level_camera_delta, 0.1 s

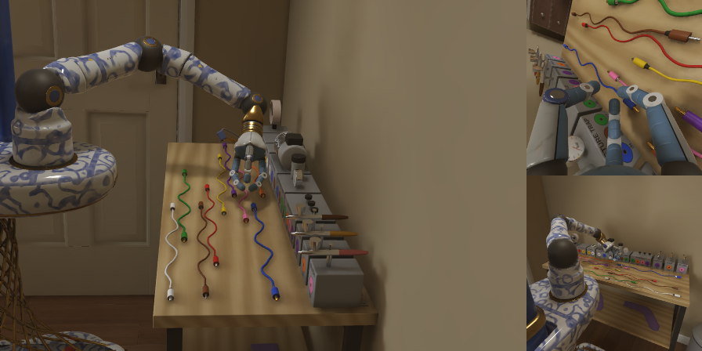R -5 589 1501, -3 64 -77, 2 77 64, 23, tips 0 -32 147, 12 7 147, -12 7 147. Base. Camera 660, 2 35 94, 100 -6 0

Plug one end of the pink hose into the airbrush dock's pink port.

R510527500500503500499t500500500i500500500m500500500 B500500500
